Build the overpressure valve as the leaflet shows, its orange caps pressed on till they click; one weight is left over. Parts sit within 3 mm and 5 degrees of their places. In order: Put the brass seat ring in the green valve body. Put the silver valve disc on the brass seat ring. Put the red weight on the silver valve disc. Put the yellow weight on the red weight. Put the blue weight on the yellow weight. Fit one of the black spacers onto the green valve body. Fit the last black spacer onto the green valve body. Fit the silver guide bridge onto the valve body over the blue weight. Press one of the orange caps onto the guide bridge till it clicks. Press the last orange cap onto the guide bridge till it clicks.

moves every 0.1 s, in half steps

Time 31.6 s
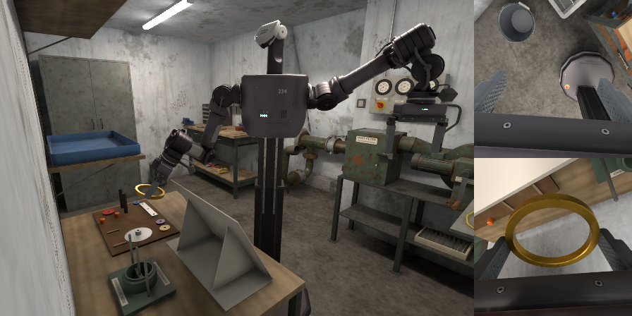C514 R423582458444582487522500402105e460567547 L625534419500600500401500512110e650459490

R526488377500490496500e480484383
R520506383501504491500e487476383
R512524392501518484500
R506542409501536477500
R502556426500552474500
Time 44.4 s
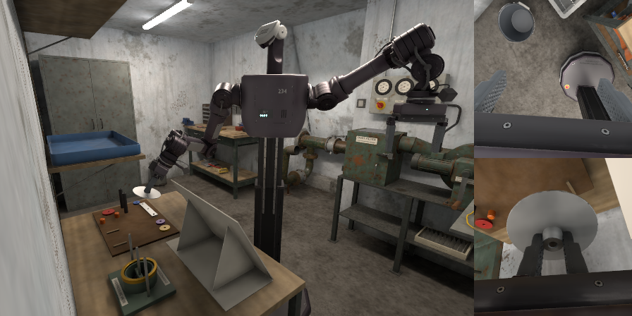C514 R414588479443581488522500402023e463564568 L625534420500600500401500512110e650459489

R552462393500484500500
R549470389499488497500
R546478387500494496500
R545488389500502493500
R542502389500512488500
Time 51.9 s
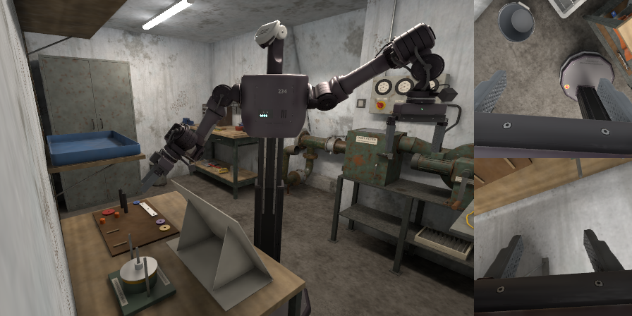C514 R423573451435573479530499405072e451563545 L625534420499600500401499512110e650459490

R494540632506510483500e576526601
R476552623507502481500e590518593
R461558613506492483500e601512576
R444558602505480484500
R431556593506472487500
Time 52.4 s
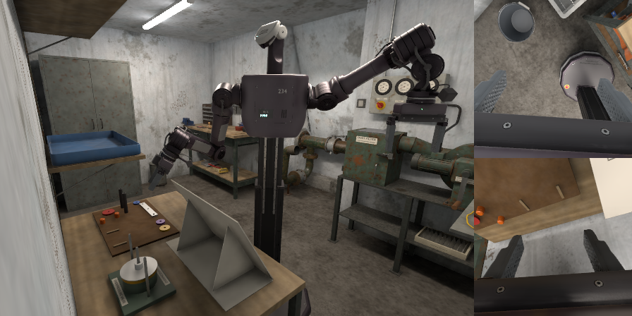C514 R415586483449584481535499406072e478568567 L625534420499600500401499512110e650459489

R424554582506468490500
R420552573504464493500
R416552565502462497500e477512424
R407552564500460500500e427500489
R397550565495462504500e419490538
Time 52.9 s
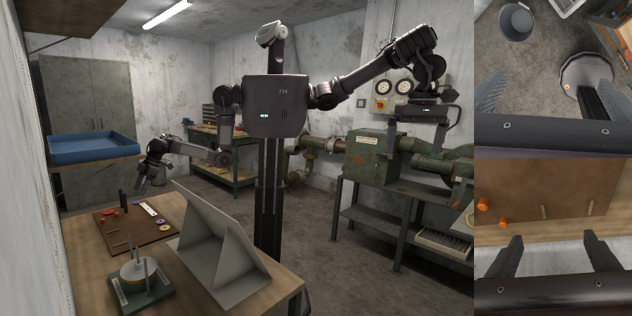C514 R393601503463587468565500424072e484572551 L625535419499600500401499512110e650459489

R391548559489468510500e430484550
R386544548481480519500
R384542540476496523500
R385546543490518512500
R388552552507536497500
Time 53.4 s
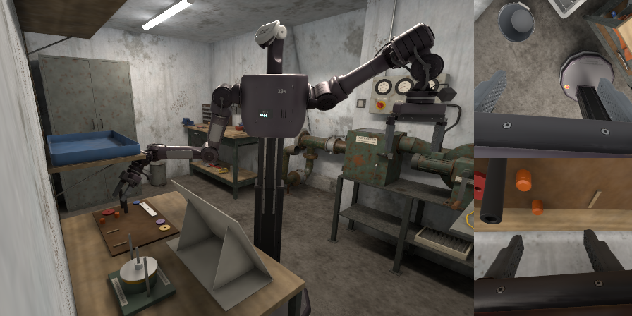C514 R361615516457576452574499432072e466568560 L625534420499600500401499512110e649459489

R404558557521542478500
R423560560528542463500
R445554553526534462500
R466548542522526469500
R483538527515516481500
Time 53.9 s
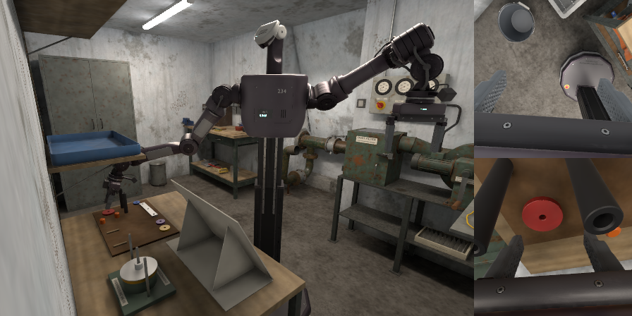C514 R343629529468592480550498414072e441555555 L625534420500600500401500512110e650459489

R495526516508508491500
R500512507503504495500
R502502504
hold
hold
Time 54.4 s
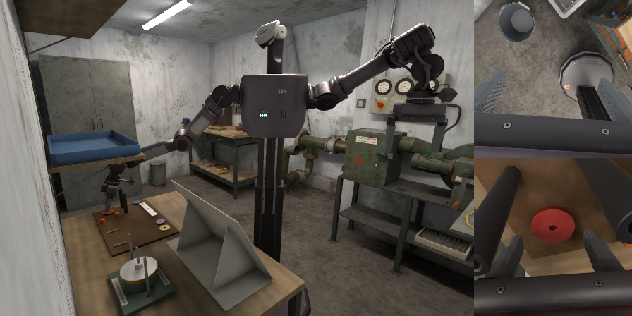C514 R341634532474596486545499411072e437551552 L625534420500600500401500511110e650459489

hold
hold
R501498498
R502498497
R503496499
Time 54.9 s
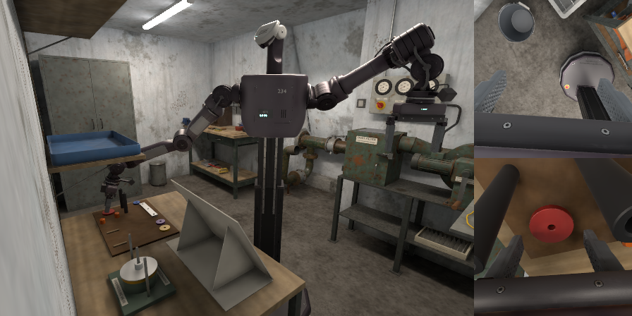C514 R341634531474596486545499411072e436551552 L625534420500600500401500512110e650459489

hold
hold
hold
R503510502
R503520502
R502520504
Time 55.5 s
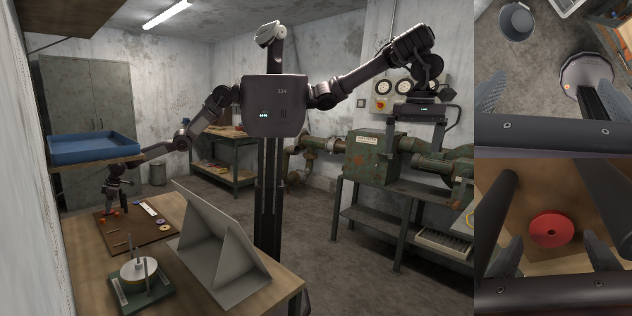C514 R341637532474596486545499411072e436551552 L625534420500600500401500512110e650459489

R502514504502500501460
R503508502502500501460
R502502501499500502460
R502500501499500502460
R503498502500500500460
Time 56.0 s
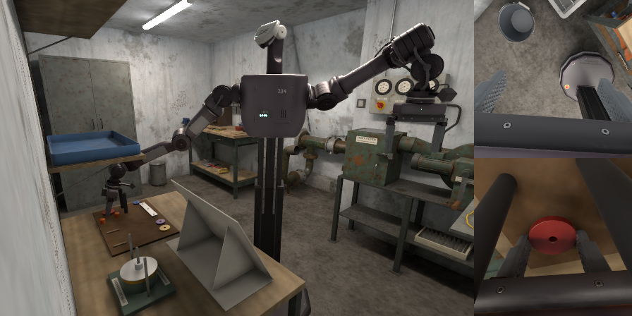C514 R341639532473595487545500411054e435550551 L625534420500600500401500512110e650459489

R503498502500500500490
R502498501500500500490
R502498501500500500490
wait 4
R502484501
R502470501
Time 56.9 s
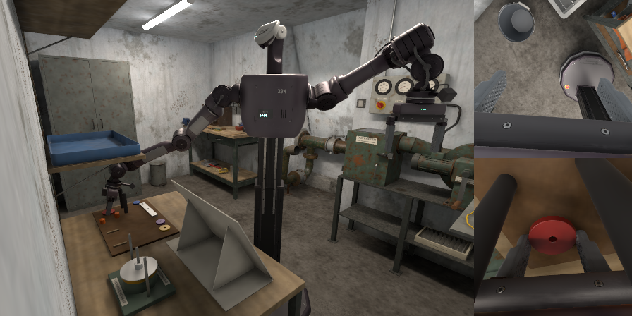C514 R341638532474596487545500411054e436551551 L625534420500600500401500512110e650459489

R505462496498498503500
R510462485495494508500
R522458466490486515500
R536452447486480522500
R559456431484482525500e593558507
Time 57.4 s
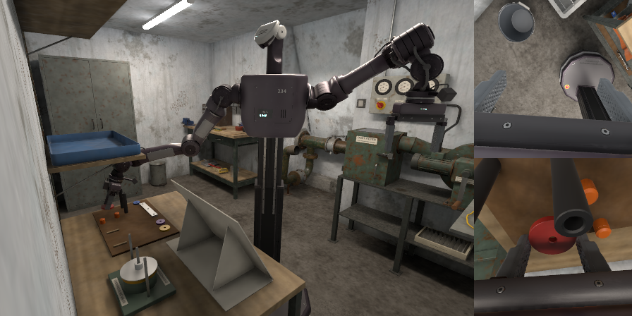C514 R345628524465591478554500416054e448560556 L625534420500600500401500512110e650459489

R579462425485488524500e608556502
R600476433491502513500
R613486449499518502500
R622486462504532490500
R622478469505540484500
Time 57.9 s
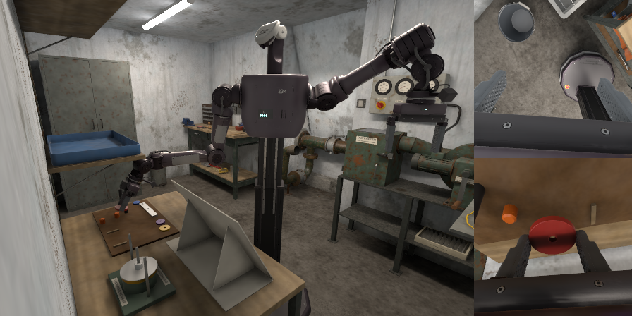C514 R373621508456587478546500411054e478571557 L625534420500600500401500512110e650459489

R616462470504542486500
R609446467504540490500
R597432460502534497500
R588422452500526500500
R578422441500514504500
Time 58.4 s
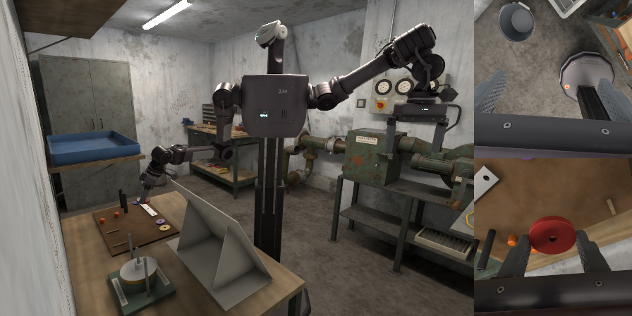C514 R402605497457590494513500401054e482568570 L625534420499600500401499512110e650459489

R571424429498504506500
R566432419498492506500
R559438407500484507500
R552448396500478507500
R548458388498476506500
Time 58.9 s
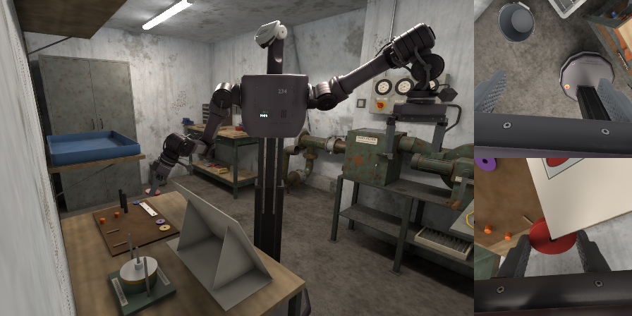C514 R421588473452587490521500402054e459563566 L625534420500600500401500512110e650459489

R540472381498482503500
R533484378500494500500
R521500378502514494500
R509514385502534489500
R499526397500552486500
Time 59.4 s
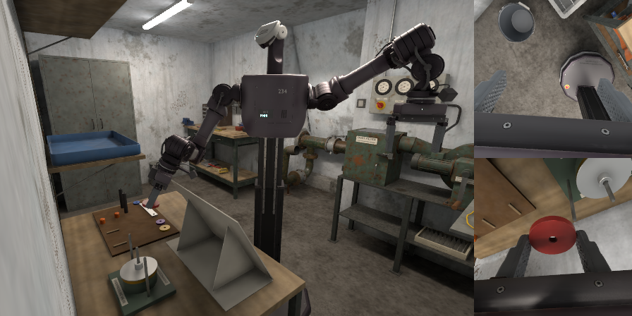C514 R429586440454589493516500401054e452562531 L625534420500600500401500512110e650459490

R492534412498564485500
R488540426498570485500
R488544438495570485500
R489544450493562488500
R489544465494550491500
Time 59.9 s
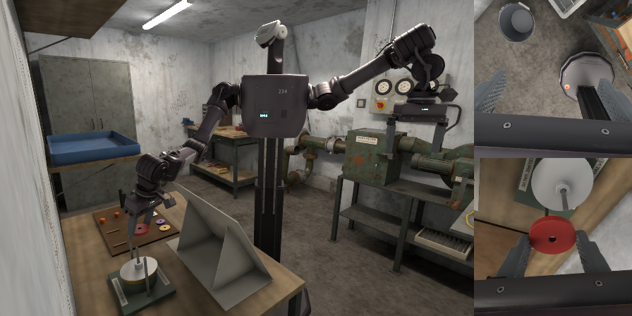C514 R427597419470594515456500410054e460552500 L625534419500600500401500512110e650459490

R491540480494534494500
R494534491496520495500
R496520500498510499500
hold
hold
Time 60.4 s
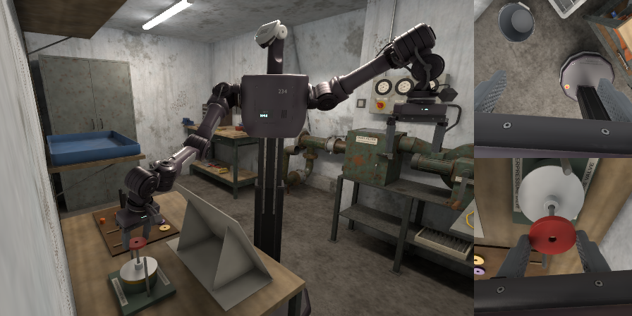C514 R426605415476595518440500420054e463547493 L625534420499600500401499512110e650459490

hold
hold
hold
R497498505
R494498506
hold
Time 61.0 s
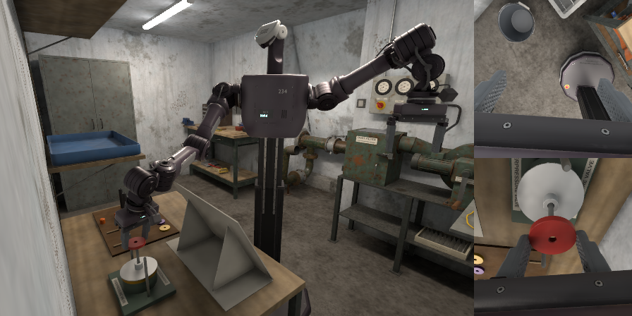C514 R425605416476595518440500420054e463547493 L625534420499600500401499512110e650459490

R500498504
hold
hold
R502506504
R502516504499500497500
R502520504
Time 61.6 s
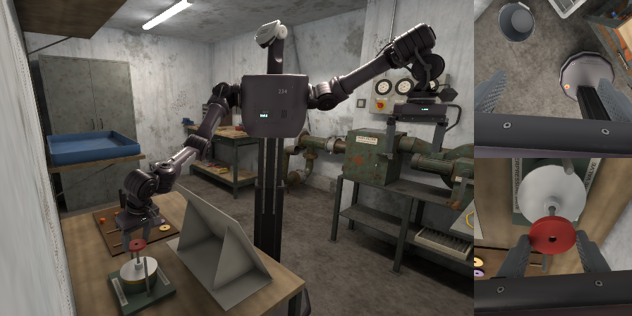C514 R426607416477596518440500420054e463547493 L625534420499600500401499512110e650459490

R501520503
R500532504
R500548504
R501550503
R501542503499500502500
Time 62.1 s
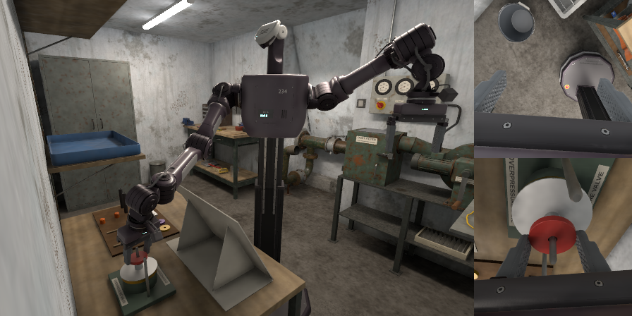C514 R426619416477596518440500420054e465545490 L625534420499600500401499512110e650459490

R500524504
hold
hold
hold
R501500506500500500514
hold
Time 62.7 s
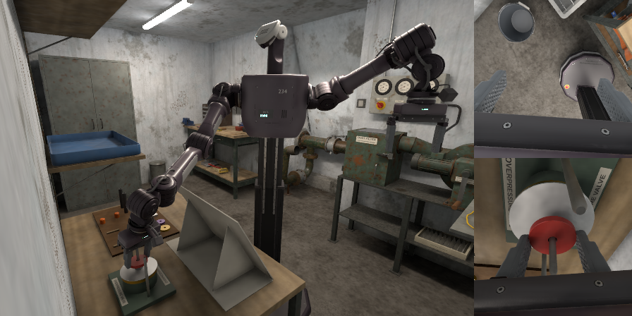C514 R426621416476596517440500420054e466544489 L625534420499600500401499512110e650459490

hold
hold
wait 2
R500496504
hold
R500490504
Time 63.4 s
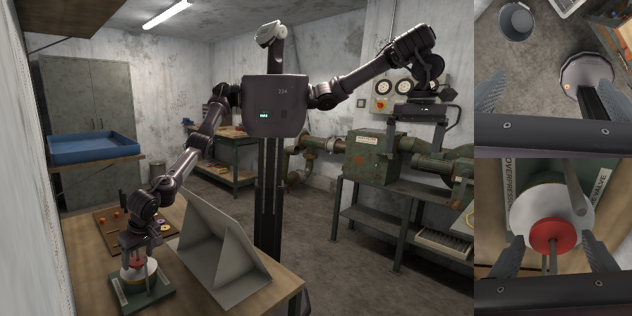C514 R426621416476596517440500420068e466544489 L625534420499600500401499512110e650459490

R500482504
R501460506500498500500
R502436508500494500494
R506418516502484501500
R513412525504470505500
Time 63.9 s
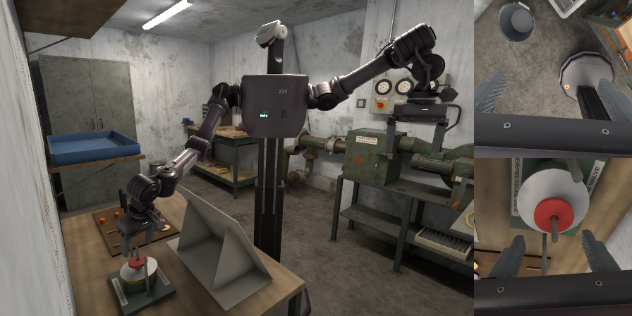C514 R426608417475595516445500416062e463550496 L625534419499600500401499512110e650459490

R518418535505454508500
R521428545505440510500
R522438554503432514500e478540583
R521448563502426515500e482538595
R515458574500424519500e480532609
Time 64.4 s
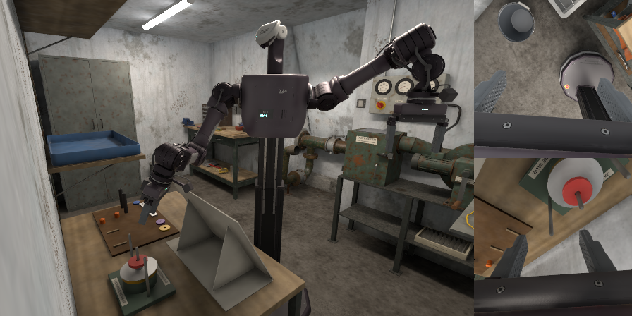C514 R432589429459591499499499400062e456560518 L625534420499600500401499512110e650459490

R509466582499424521500
R494476591495432523500
R474482600492446523500
R452486605490466522500
R436492604489484521500
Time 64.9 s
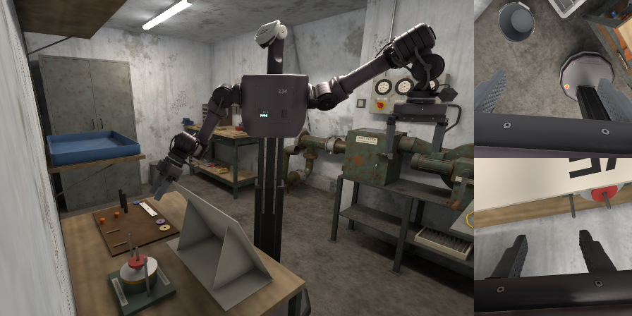C514 R428582454449580468553499415062e453562560 L625534420499600500401499512110e650459490

R427502603489498517500
R420510599490508515500
R421520594494510513500
R426528586497508508500e531464570
R441536574499502502500e551488547
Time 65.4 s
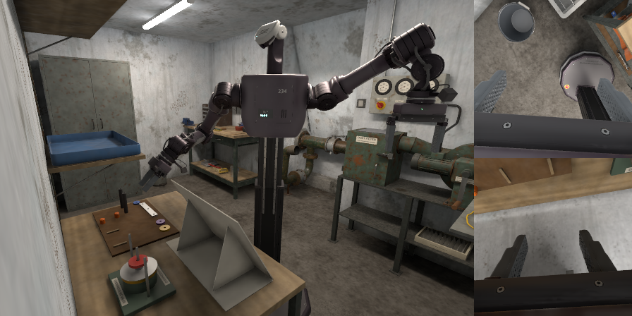C514 R407586480439571464550500414062e458549589 L625534420499600500401499512110e650459489

R461540558501496498500e553502529
R481546545504486493500e548510514
R496554536508476488500
R513566527511464486500
R530576519516452482500
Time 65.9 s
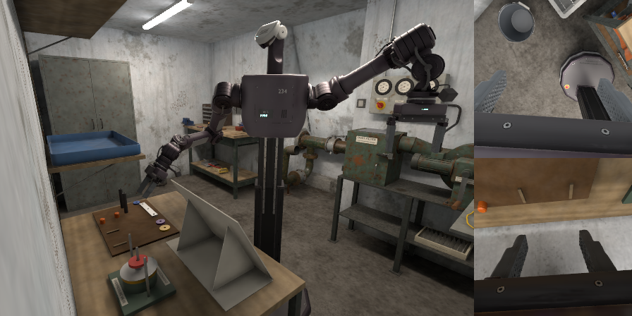C514 R403600492452577458565500424062e470550594 L625534420499600500401499512110e649459489

R545584515525440480500
R558590509529432481500e429480485
R565588506530430483500
R563578505529436488500
R551562502524448492500
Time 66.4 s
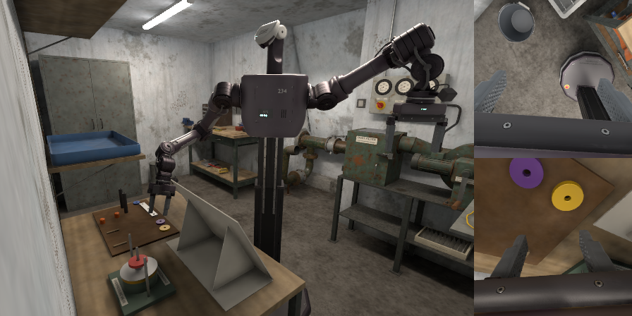C514 R419624494491592463597500476062e453546589 L625534420500600500401500512110e649459489

R537544502519464496500
R522524502510480499500
R508508503503492499500
hold
hold
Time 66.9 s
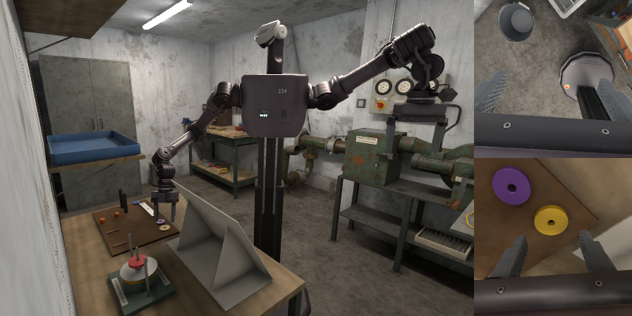C514 R424631494499596470600499494062e448546584 L625534420500600500401499512110e650459489

R500498500
hold
hold
R504498498
hold
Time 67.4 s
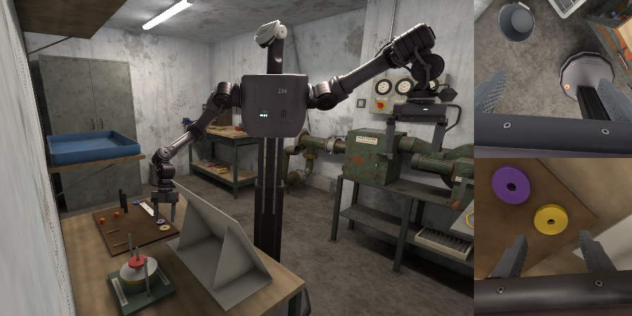C514 R424631494499596470600499494062e448546584 L625534420500600500401500512110e650459489

hold
hold
R501520503
R498538503
R499538502
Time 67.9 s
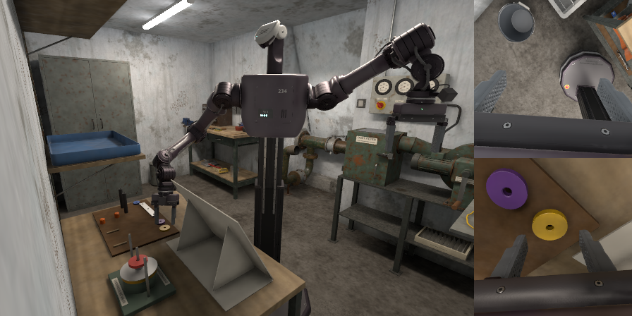C514 R424635494499596470600499494062e448547583 L625534420499600500401499512110e650459489

R501528503499500502460
R501516503499500502460
R501508503500500500460
hold
R502498501500500500460
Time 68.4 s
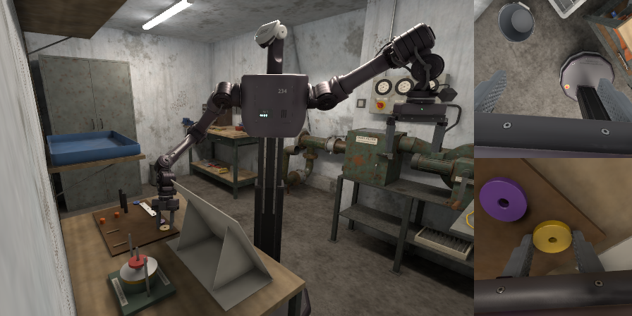C514 R424640494499595470600500494044e449548582 L625534420500600500401500512110e650459489

R502498501500500500490
R501498503500500500490
R501498503500500500490
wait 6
R501498503
hold
hold
hold
R501482503
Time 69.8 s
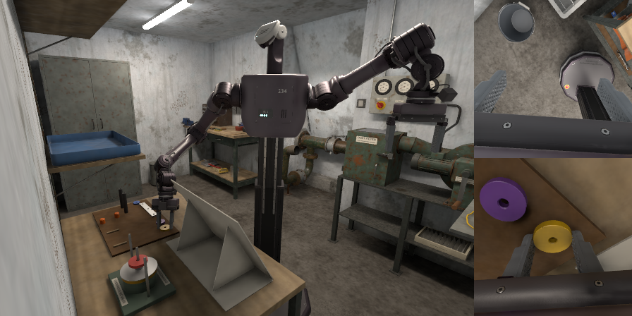C514 R424640494499596470600500494044e449548582 L625534420500600500401500512110e650459489

R498464503499504502500
R489446502494514501500
R478428500490528501500
R468406498486544503500
R460390496482556505500
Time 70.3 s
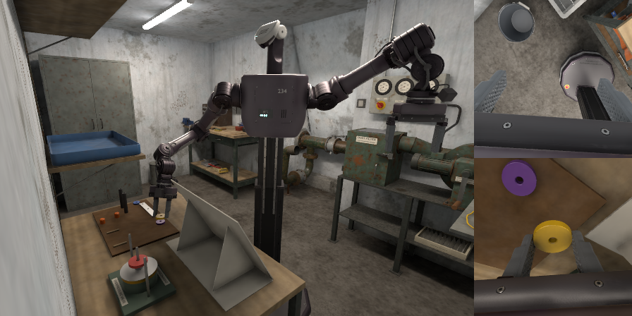C514 R419622494490593465596500473044e453546588 L625534420500600500401500512110e650459489

R458380487477564509500
R464378479477566514500
R477384469480560516500
R493396460482552517500
R512414444485544516500
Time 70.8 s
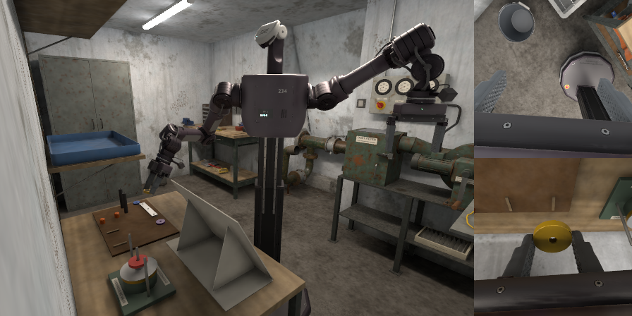C514 R411591487457582462566500425044e460552587 L625534420500600500401499512110e649459489

R533430431488536516500
R548446414491526513500e484548399
R559460405494518510500e478540386
R560476398497514505500e478528379
R556492394501512498500
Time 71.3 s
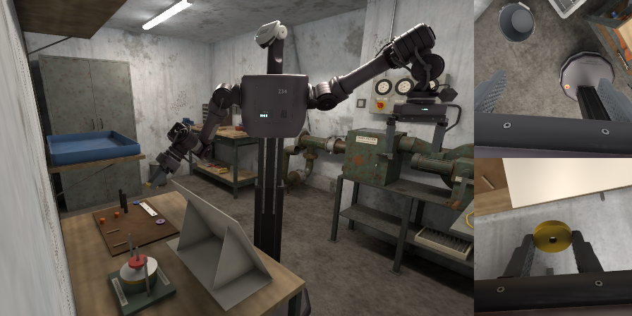C514 R425578462441574469546500411044e456564559 L625534420500600500401500512110e650459489

R545506389504512490500
R532516387506514483500
R512526389509518475500
R497536394509522470500
R485548405507524467500
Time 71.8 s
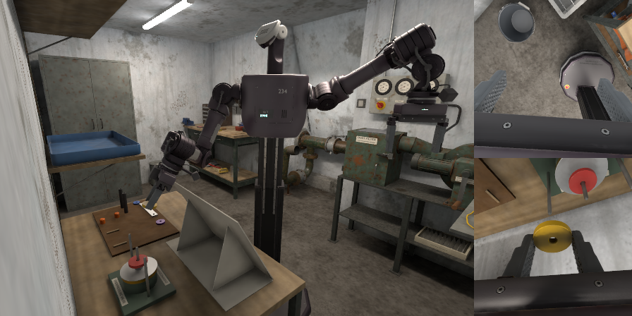C514 R431584431451586485530501405044e460563521 L625534419499600500401499512110e650459490

R477558421505524465500
R476568442504520472500
R482574462502514478500
R486566481500508486500
R492550495
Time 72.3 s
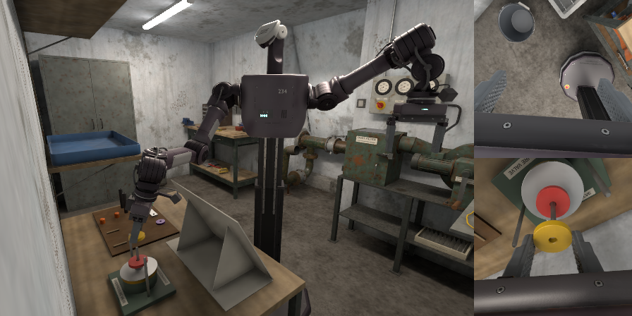C514 R426600415470595496515501401044e459554504 L625534419500600500401500512110e650459490

R496528502
R500510504
hold
hold
R501508503
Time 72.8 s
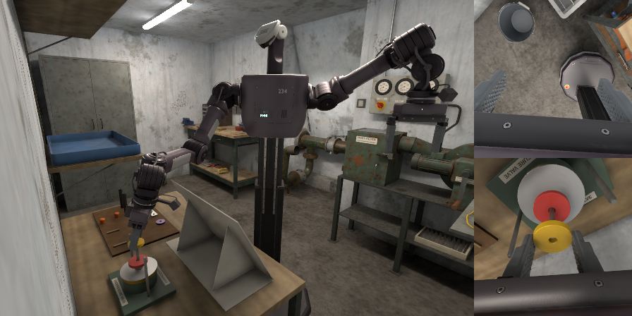C514 R426605415471596496514500401044e458554505 L625534420499600500401499512110e650459490

R503516502
R502518504
R501520503e493488488
R501532503
R501542503
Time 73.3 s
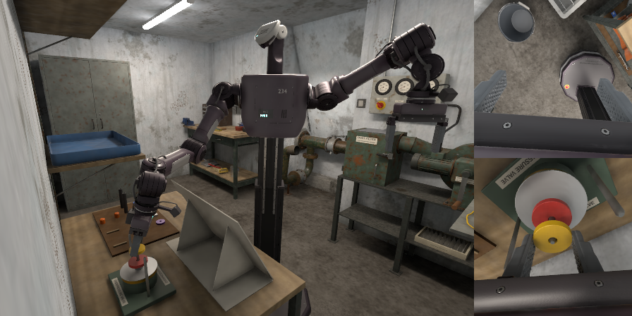C514 R426612415471596496514500401044e457553504 L625534420499600500401499512110e650459490

R501540503
R501530503
R501514503
R501502503
hold
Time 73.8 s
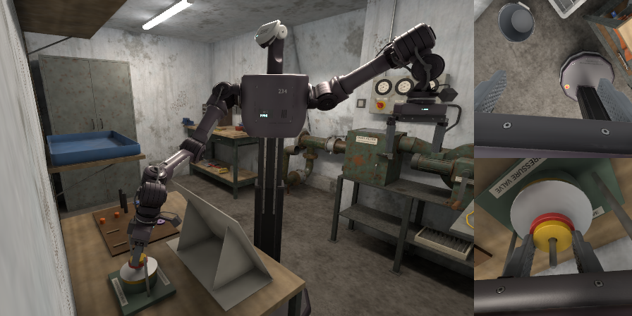C514 R426619415471596495514500401044e456553504 L625534420499600500401499512110e650459490

R501500503
R501500503501502498514
hold
R501500503500500500500
hold
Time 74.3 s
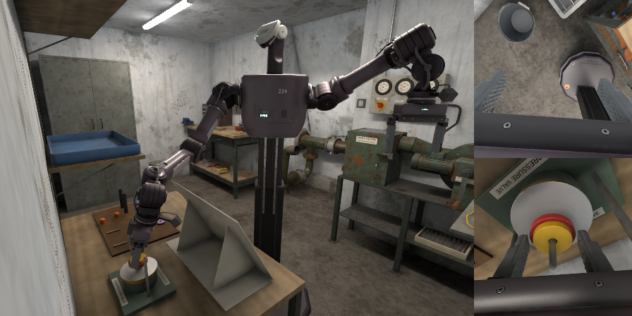C514 R426619415471596496514500401058e456553504 L625534420499600500401499512110e650459490

hold
hold
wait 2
R501478503
R501454503500500500494
R504426505499498502500
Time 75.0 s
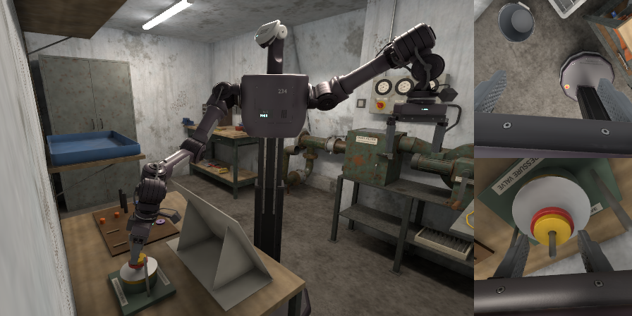C514 R426614415471596496514500401058e457553504 L625534420499600500401499512110e650459490

R506402513498494506500
R509390527499490513500
R512390544497486519500
R513406561495484526500
R510426577493484529500e505532563
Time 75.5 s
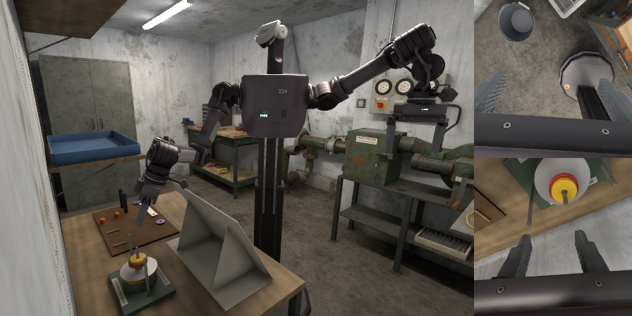C514 R428587424458590489524499403052e461560513 L625534420499600500401499512110e650459490

R501450598494488527500e499532583
R492470613494492525500e491528606
R481490623495500518500
R470504628498506515500
R463516628499512509500
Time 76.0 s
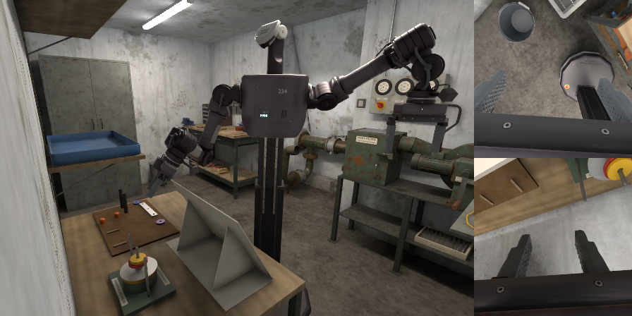C514 R425580454441579482529500404052e459567544 L625534420499600500401499512110e650459490

R457522627500516504500e505492610
R454528625500518500500
R451532621501518498500
R451534618502520497500
R448536619500520496500
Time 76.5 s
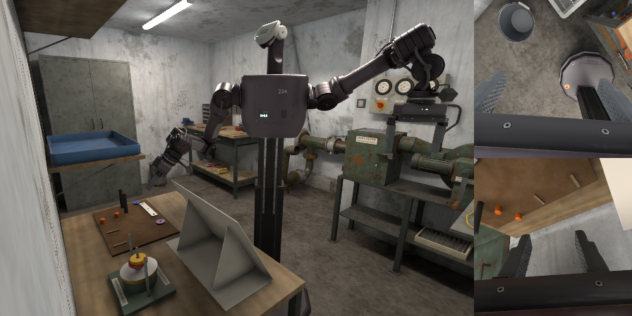C514 R412587488439579492513500401052e463562574 L625534420499600500401499512110e650459490

R446540618502518494500
R444540614503518492500
R443542611501518491500e519470548
R442544610499516490500e512470541
R438544608499514487500e511478531
